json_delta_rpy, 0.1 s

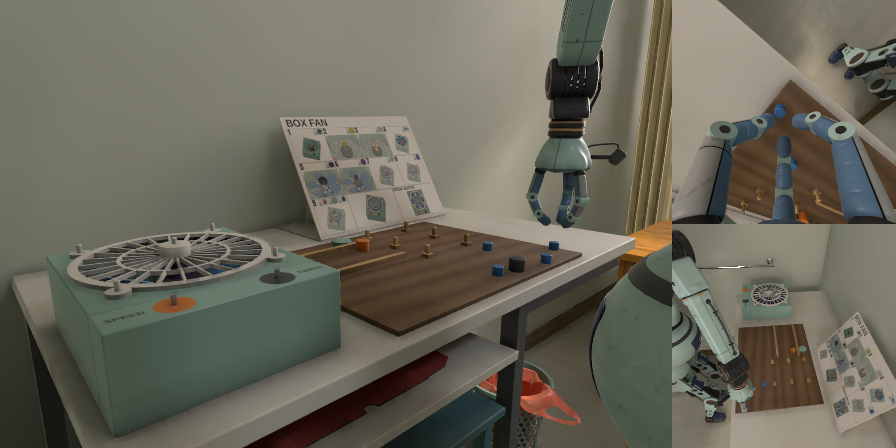R 323 -379 70, 0 1 -100, -14 99 1, 24, tips 0 -20 147, 17 10 146, -17 10 146. Base. Camera -65 481 255, 75 -62 -22, -64 -77 -2

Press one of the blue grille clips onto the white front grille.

{"arm": {"position": {"x": -0.3, "y": 0.2, "z": -1.0}, "rotation": {"roll": 0.0, "pitch": 0.2, "yaw": -0.1}}}
